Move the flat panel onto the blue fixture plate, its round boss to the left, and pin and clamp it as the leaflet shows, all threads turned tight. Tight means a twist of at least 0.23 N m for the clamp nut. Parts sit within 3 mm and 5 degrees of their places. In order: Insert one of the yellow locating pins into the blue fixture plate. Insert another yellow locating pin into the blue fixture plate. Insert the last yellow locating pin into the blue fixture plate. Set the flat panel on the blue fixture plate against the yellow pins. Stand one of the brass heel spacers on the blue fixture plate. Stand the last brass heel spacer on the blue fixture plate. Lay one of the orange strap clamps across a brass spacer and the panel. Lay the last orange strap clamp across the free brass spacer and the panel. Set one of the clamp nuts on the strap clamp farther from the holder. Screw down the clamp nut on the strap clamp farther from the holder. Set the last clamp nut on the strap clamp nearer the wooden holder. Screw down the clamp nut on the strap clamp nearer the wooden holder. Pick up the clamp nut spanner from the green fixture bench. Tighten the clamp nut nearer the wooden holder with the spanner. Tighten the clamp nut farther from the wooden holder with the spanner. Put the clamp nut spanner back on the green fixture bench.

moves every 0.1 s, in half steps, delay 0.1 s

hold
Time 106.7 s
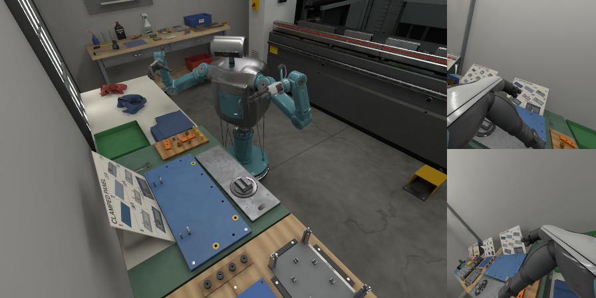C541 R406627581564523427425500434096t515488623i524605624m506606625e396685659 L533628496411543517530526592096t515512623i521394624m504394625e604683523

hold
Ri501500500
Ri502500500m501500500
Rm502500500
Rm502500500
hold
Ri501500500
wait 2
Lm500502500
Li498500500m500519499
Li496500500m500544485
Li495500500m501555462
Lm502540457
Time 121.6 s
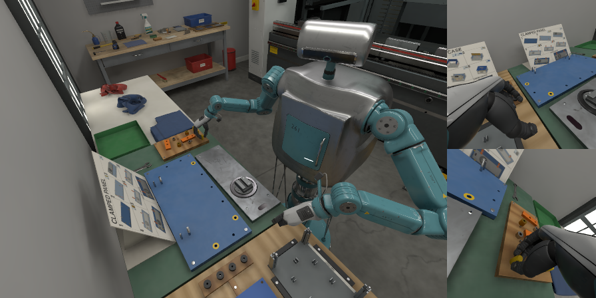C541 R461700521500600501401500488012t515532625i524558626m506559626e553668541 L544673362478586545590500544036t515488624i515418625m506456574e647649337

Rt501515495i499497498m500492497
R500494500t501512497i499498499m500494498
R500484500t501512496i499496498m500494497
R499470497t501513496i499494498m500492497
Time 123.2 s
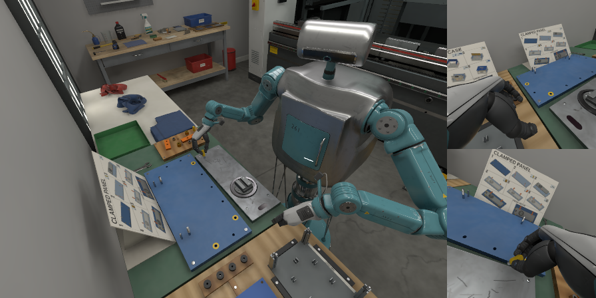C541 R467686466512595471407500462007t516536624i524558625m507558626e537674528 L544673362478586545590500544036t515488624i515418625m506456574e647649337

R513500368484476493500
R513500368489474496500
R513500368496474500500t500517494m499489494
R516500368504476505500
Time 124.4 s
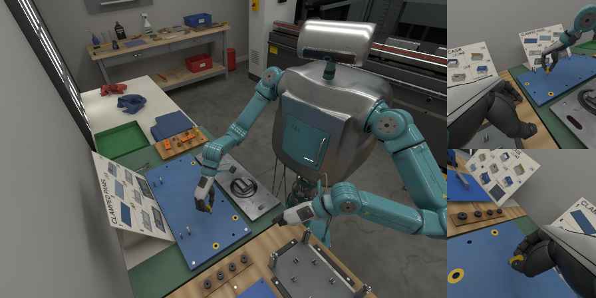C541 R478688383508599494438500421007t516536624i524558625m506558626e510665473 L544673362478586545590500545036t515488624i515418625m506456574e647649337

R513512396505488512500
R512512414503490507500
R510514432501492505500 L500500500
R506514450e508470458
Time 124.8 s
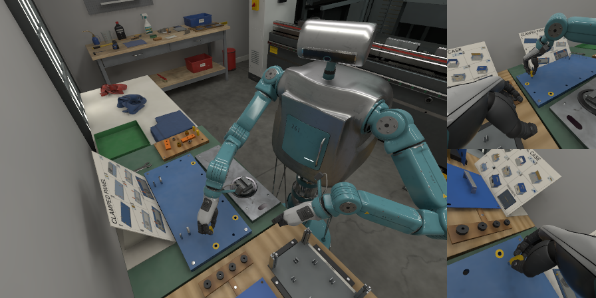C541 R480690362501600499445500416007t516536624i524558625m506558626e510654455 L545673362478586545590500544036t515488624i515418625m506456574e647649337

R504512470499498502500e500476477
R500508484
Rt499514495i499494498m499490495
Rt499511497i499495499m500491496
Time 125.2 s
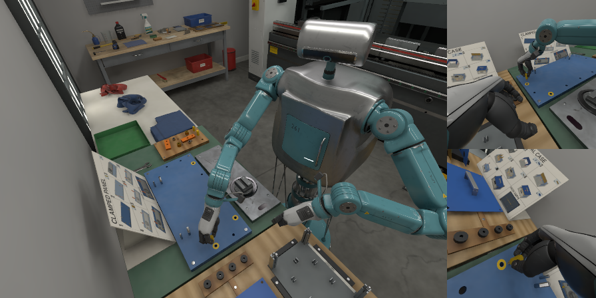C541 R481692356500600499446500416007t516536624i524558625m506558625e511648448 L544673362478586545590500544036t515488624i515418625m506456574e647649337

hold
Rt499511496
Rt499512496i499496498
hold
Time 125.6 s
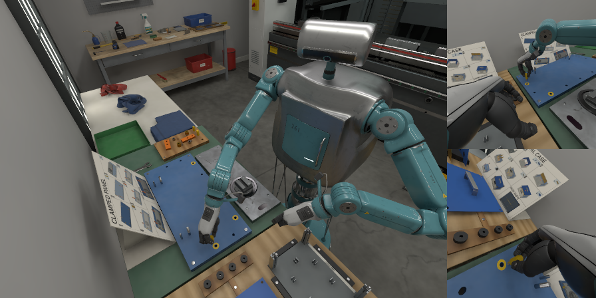C541 R481692357500600499446499416008t516535624i524558625m507558626e511649448 L544673362478586545590500544036t515488624i515418625m506456574e647649337

hold
R508504498503500502500
R516510496507500504500e502494492
R517516494507500504500e501492491
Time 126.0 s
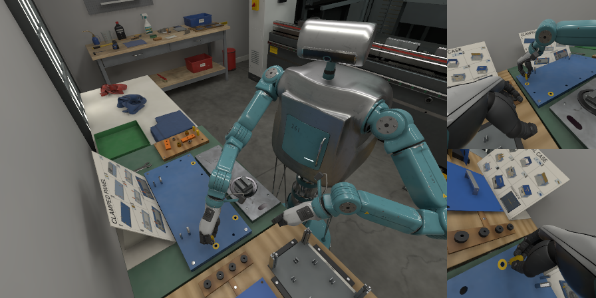C541 R482693356499600501446500416008t516535624i524558625m507558626e512648447 L544673362478586545590500544036t515488624i515418625m506456574e647649337

R511522497505500503500e502494492
R505526499503500502500e503496495
R503524499e502498497
R500520500e500498500
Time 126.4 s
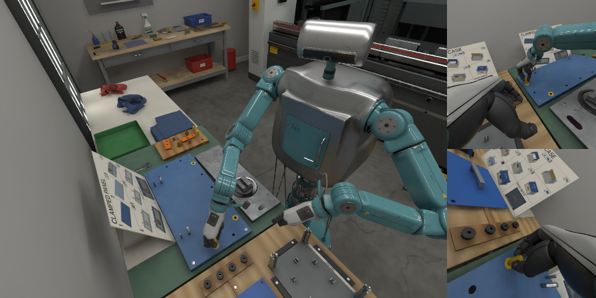C541 R484698356497600504446502416008t516535624i524558625m507558626e512647446 L544673362478586545590500544036t515488624i515418625m506456574e647649337

R500516500e498498499
R500510500e497498501
hold
hold
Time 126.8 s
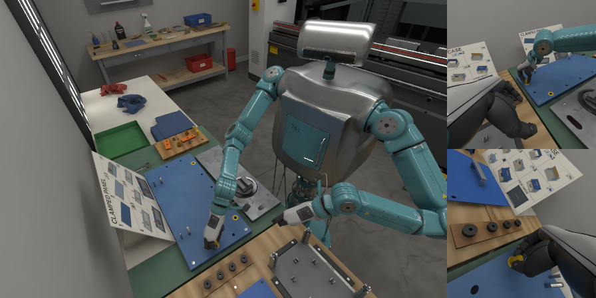C541 R484700356497600504446502416008t516535624i524558625m507558626e512647446 L544673362478586545590500544036t515488624i515418625m506456574e647649337

Rt500509497i500497499m499493496
R500500500t500503499i500499500m500497499
Rt500499500i500501500m500501500
Rt500499500i500502500m500502500
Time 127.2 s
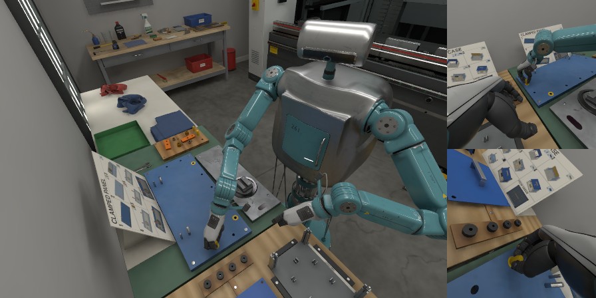C541 R484700356497600504446502416009t516534624i524558625m507558626e512647446 L544673362478586545590500544036t515488624i515418625m506456574e647649337

Rt500498500i500502500m500502500
Rt500498500i500502500m500502500
Rt500494500i500505500m500507500
Rt500493500i500508500m500509499
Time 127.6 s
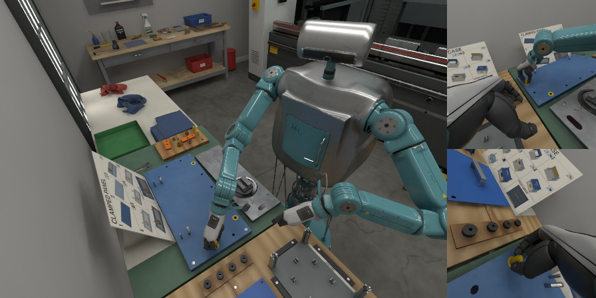C541 R484700356497600504446502416014t516532624i524561625m507561626e512647446 L544673362478586545590500544036t515488624i515418625m506456574e647649337

Ri500506500m500506499
Rm500503500
hold
R500498500e492492502
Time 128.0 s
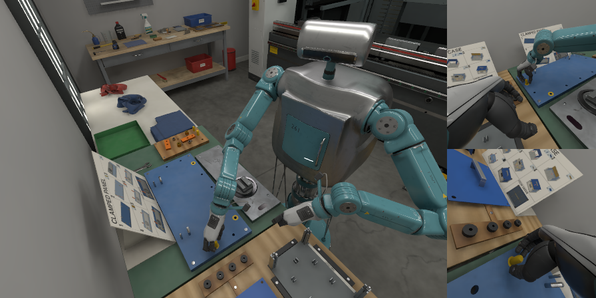C541 R484700356497600504446502416027t515526624i524568625m507569625e512647446 L544673362478586545590500544036t515488624i515418625m506456574e647649337

R500496500e489490503
R498486499e489488503
R500476500e485486505
R498466503e479482508
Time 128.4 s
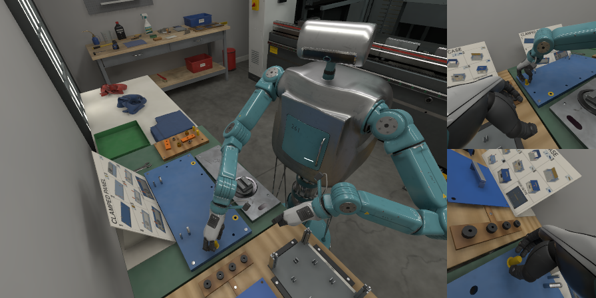C541 R484699356497600504446502416028t515526624i524568625m507569625e510645446 L544673362478586545590500544036t515488624i515418625m506456574e647650337

R497460510e476484516
R493460535498504499500
R485466564498506496500
R479476594497508493500
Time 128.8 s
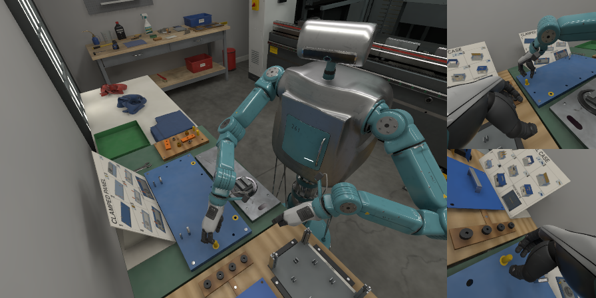C541 R483691361497600503445501417028t515526624i524568625m507569625e504643450 L545673362478586545590500544036t515488624i515418625m506456574e647649337

R474482617494512490500
R472488630491514488500
R470490633489516484500
R469494635486516480500
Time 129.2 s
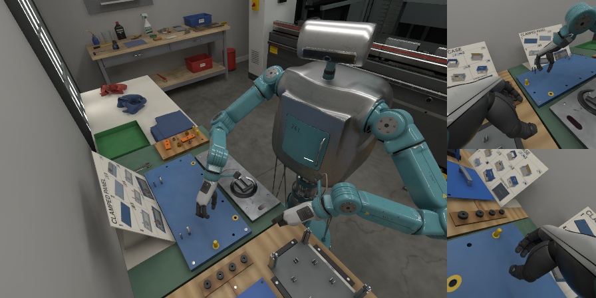C541 R478687384504600497438500421028t515526624i524568625m507569625e495649474 L544673362478586545590500544036t515488624i515418625m506456574e647649337

R470496636484518479500
R470498636482520480500
R470498636482520480500
R470498636482520480500
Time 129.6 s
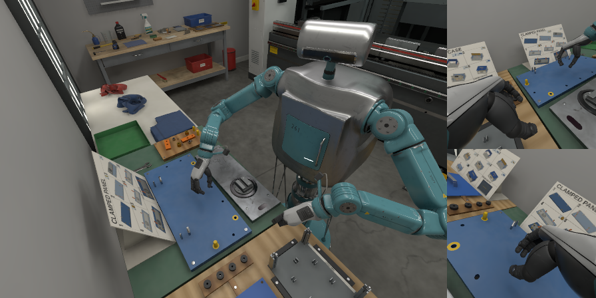C541 R472686412516597483428500430028t516526624i524568625m507569625e494650505 L544673362478586545590500544036t515488624i515418625m506456574e647649337

R471498634484520484500
R471500634486522489500
R471502634491522492500
R472502632496522495500
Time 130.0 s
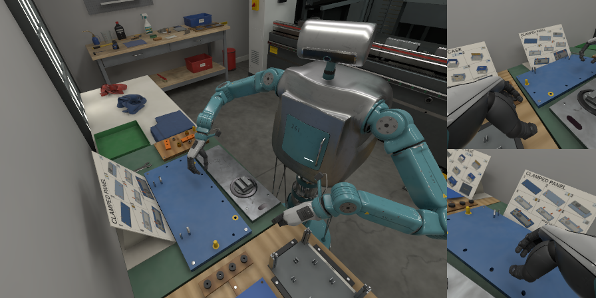C541 R467685440522592469418500442028t516526624i524568625m507569625e500640534 L544673362478586545590500544036t515488624i515418625m506456574e647649337

R474500629500522500500
R474500629507522504500
R475500627512520507500
R475500627516520507500e522388511
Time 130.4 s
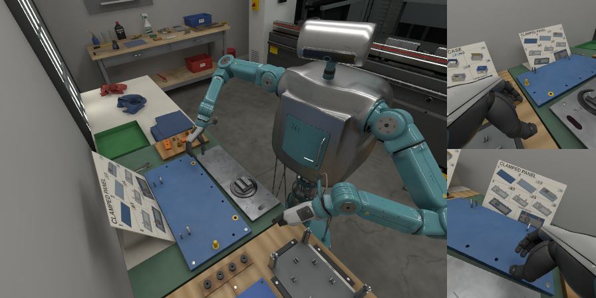C541 R461686467516593468410500456028t516526624i524568625m507569625e505611550 L545673362478586545590500544036t515488624i515418625m506456574e647649337

R477502628521520508500
R477504628524520507500
R477506628524520507500
R474506626524518507500
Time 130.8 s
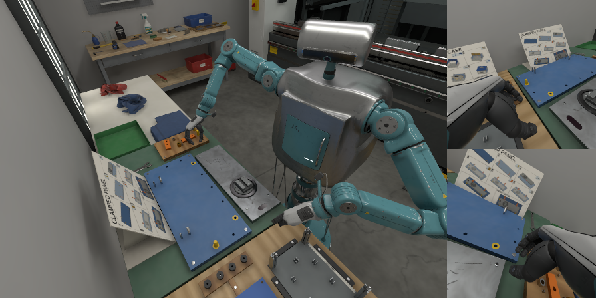C541 R456686494507598480405501469028t516526624i524568625m507569625e510593552 L545673362478586545590500544036t515488624i515418625m506456574e647649337

R474506626524518507500
R475508625520516505500
R477510621517514503500
R479512609512512503500
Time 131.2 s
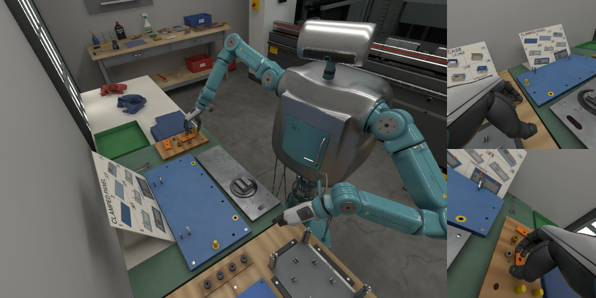C541 R450688521501600494402500481028t516526624i524568625m507569625e515587554 L545673362478586545590500544036t515488624i515418625m506456574e647649337

R481512594509510501500
R484512574506506501500
R487512557504504500500
R491512539502504501500
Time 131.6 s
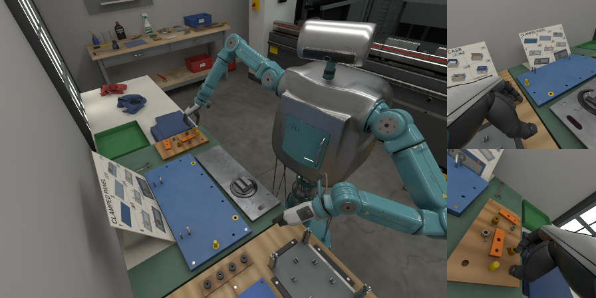C541 R447690540500600499401500487028t516526624i524568625m507569625e516588555 L544673362478586545590500544036t515488624i515418625m506456574e647649337

R496510523
R497504510
hold
hold
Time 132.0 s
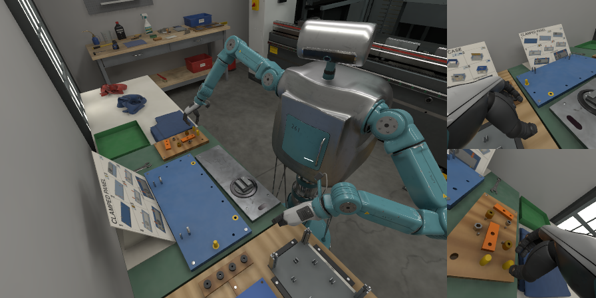C541 R445692545500600500401500488028t516526624i524568625m507569625e516590555 L544673362478586545590500544036t515488624i515418625m506456574e647649337

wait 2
R500486500
R500470500
R500450500
R500436500
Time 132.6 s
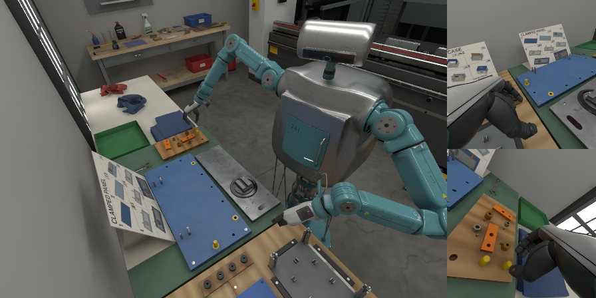C541 R445689545500600500401500488028t516526624i524568625m507569625e516587555 L544673362478586545590500544036t515488624i515418625m506456574e647649337

R500428500
R500430500
R501444498
R500460500
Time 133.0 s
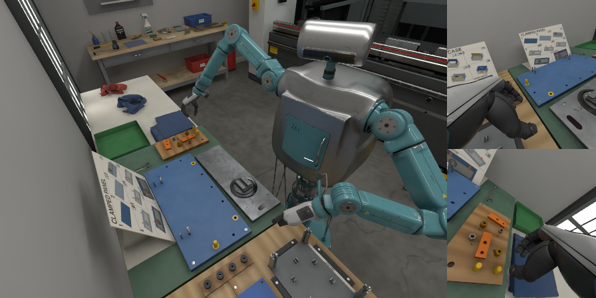C541 R446675545500600500401500489028t516526624i524568625m507569625e517574549 L544673362478586545590500544036t515488624i515418625m506456574e647649337

R500478500
hold
R500500500
hold
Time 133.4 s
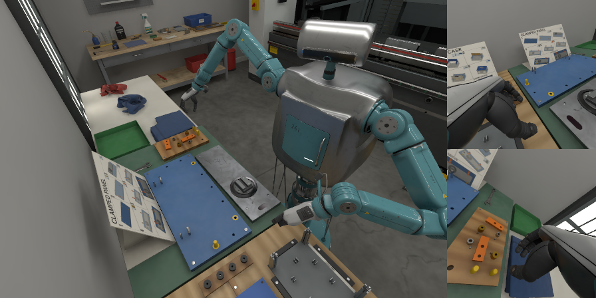C541 R446669544500600500401500488028t516526624i524568625m507569625e518569546 L544673362478586545590500544036t515488624i515418625m506456574e647649337

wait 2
R496502495
R489506487
R482510475501498503500
R475512464501498505500
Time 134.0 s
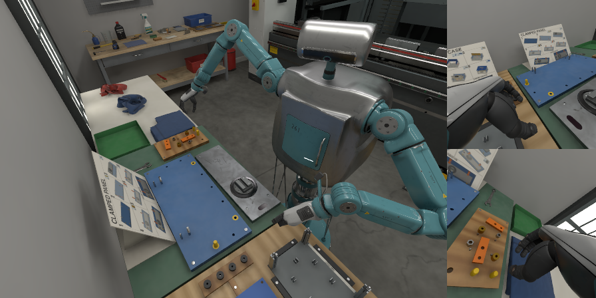C541 R443670542499600500401499488028t516526624i524568625m507569625e516570546 L544673362478586545590500544036t515488624i515418625m506456574e647649337

R469514454501498505500
R467518446501498505500
R464520439499498506500
R464520432499500506500e476540505
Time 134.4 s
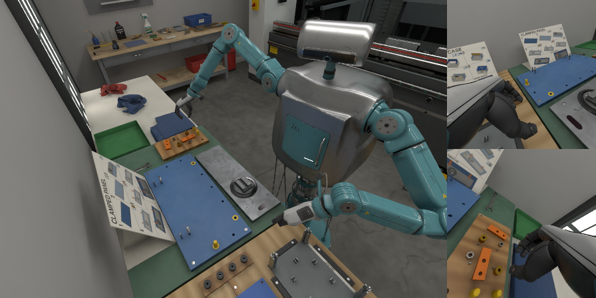C541 R437673532496600501401496487028t516526624i524568625m507569625e513574545 L544673362478586545590500544036t515488624i515418625m506456574e647649337

R467520427500502504500e475548506
R473520424498504503500
R478518424497508501500
R483516427497510498500e477558503
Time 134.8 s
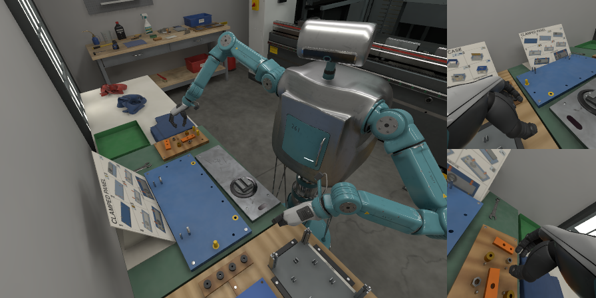C541 R430678515493600500401493490028t516526624i524568625m507569625e506585546 L544673362478586545590500544036t515488624i515418625m506456574e647649337

R492514432496510495500e483562506
R501512440494512490500e489568510
R509510450494514487500e494570510
R517506459492514482500e498566511
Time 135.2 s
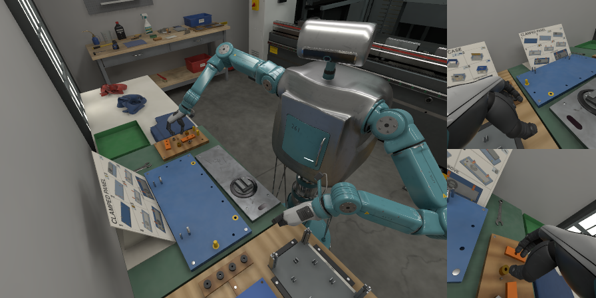C541 R430681503499600497400499498028t516526624i524568625m507569625e504595547 L544673362478586545590500544036t515488624i515418625m506456574e647649337

R525502470493514477500e503564511
R526496480493508480500e511566513
R519490483491494488500e516568516
R510486494492482498500e528568519
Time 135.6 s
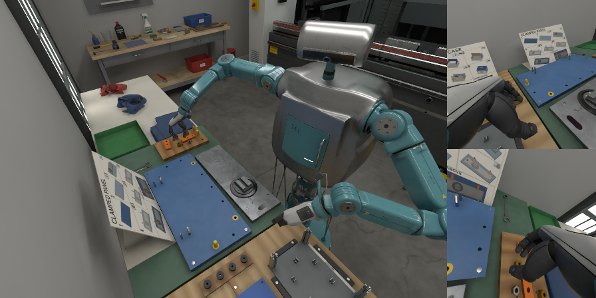C541 R435680497512599492401512504028t516526624i524568625m507569625e504609549 L544673362478586545590500544036t515488624i515418625m506456574e647650337

R506488517493480503500e538566523
R499480532494482506500
R501480549498488508500
R504480563499492509500e549550520
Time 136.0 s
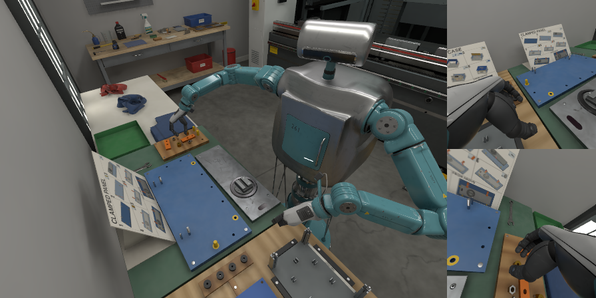C541 R436677501512599489401511491028t516526624i524568625m507569625e511623553 L544673362478586545590500544036t515488624i515418625m506456574e647649337

R508482577502494508500e552540519
R512484586505496508500e553534517
R517486589507498509500e553528517
R520486588508500507500
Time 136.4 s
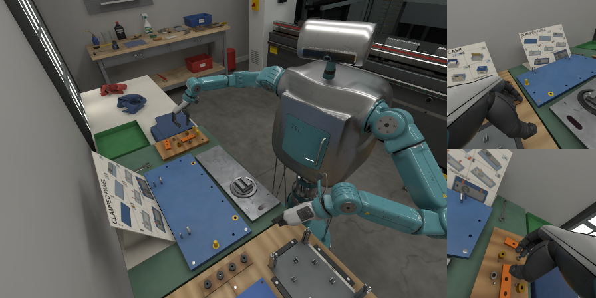C541 R438673518506599491401505487028t516526624i524568625m507569625e522633557 L544673362478586545590500544036t515488624i515418625m506456574e647649337

R522486585509500505500
R523488579509500505500
R524490570508502502500
R521490559508502502500
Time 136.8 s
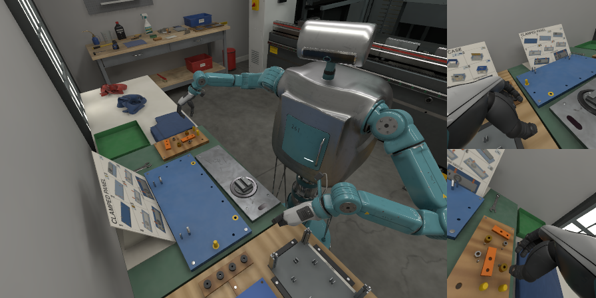C541 R443671535501600496401501487028t516526624i524568625m507569625e533638560 L544673362478586545590500544036t515488624i515418625m506456574e647650337

R517492545506502501500
R512496530503502502500
R508498518
R503498507502500501500
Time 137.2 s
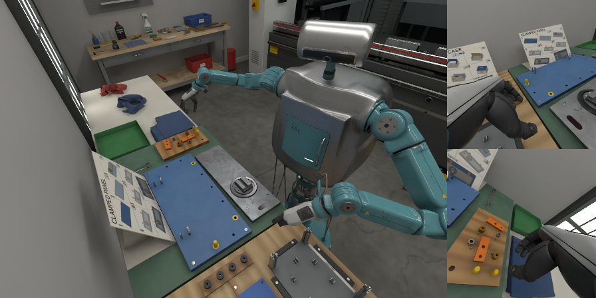C541 R446669544500600499401500489028t516526624i524568625m507569625e538639561 L544673362478586545590500544036t515488624i515418625m506456574e647650337

R500500500
hold
hold
R500502500
R500514500e503496502
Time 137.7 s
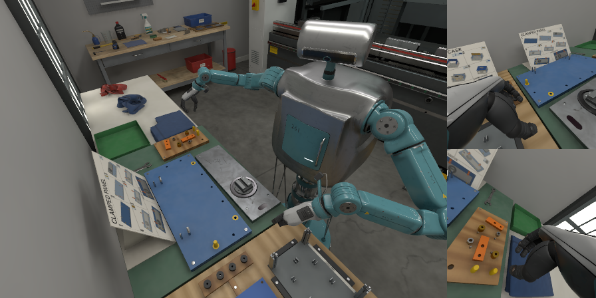C541 R446669544500600500401500488028t516526624i524568625m507569625e538640561 L544673362478586545590500544036t515488624i515418625m506456574e647650337

R500530500
R500550500
R500566500
R499572502
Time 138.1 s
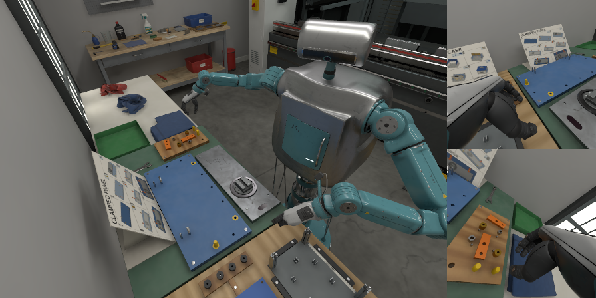C541 R446675544500600500401500488028t516526624i524568625m507569625e539640561 L545673362478586545590500544036t515488624i515418625m506456574e647649337

R499570502501500498500
R502556501
R500540500
R500522500
